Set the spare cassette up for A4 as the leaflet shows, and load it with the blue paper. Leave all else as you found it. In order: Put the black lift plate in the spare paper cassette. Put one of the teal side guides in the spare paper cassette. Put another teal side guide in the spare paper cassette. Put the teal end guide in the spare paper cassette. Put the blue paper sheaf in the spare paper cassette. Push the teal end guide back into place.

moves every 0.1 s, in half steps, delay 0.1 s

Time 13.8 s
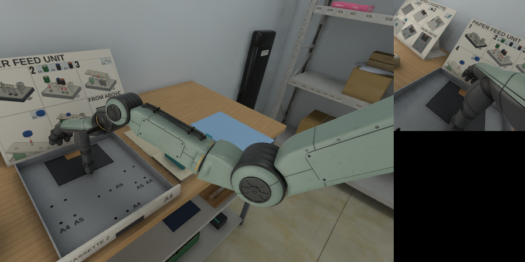C533 R422620371473595489418483555115t509488647i527639641m506638648r483637642e541578326

Rt501500500i499498501m500491501r500498501
Rt504499501i496493505m500457498r500472504
Rt508499501i494490506m501427475r501433490
Rt509499501i494486507m502431450r503418454
Ri496492503m502459451r504440440
Rt503499500i498495502m501487471r503478454
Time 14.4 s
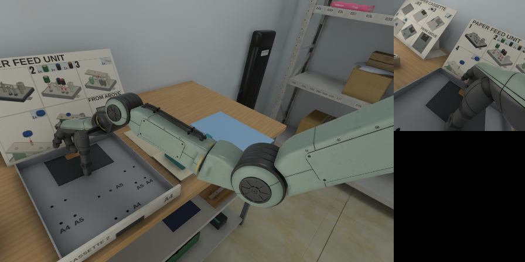C533 R422620371473595489418483555086t518488648i521627648m507559612r485556616e541578326

Ri499500500r501497481
Rm500499493r500500493
R500496500t500501501i500494502m500499494r500501495
R500484500t500505501i500490501
R501468501t500508501i500488501
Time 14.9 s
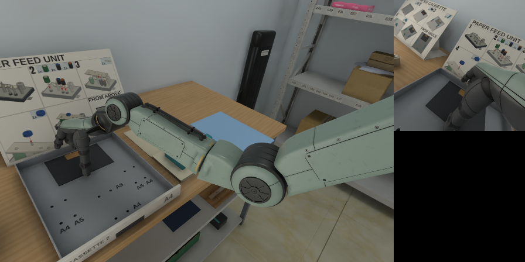C533 R422619371473595489418483555081t519487647i519622649m507552590r487548581e541578326

R511446503501500499500t500511501i500490500
R528432506501502496500t500510501i500491500
R561444510501504493500t500507499i500490500
R589464515503506489500t500505499i500489500
R602482519504508487500t500507499i500489500
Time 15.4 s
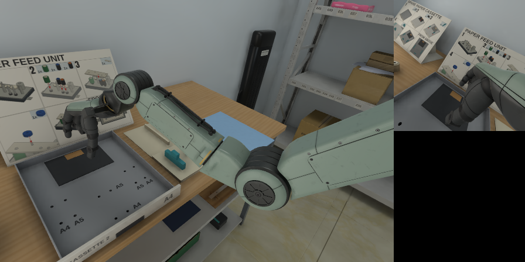C533 R432606373475597491419485557057t519502649i520604650m507552590r487548580e543580326

R603494521503508486500t500509500i500489500
R606502521503508486500t500511500i500495500
R606502521503508486500t500511500i500495500
R608502519501508484500t500511500
R606500521503508486500t500499500
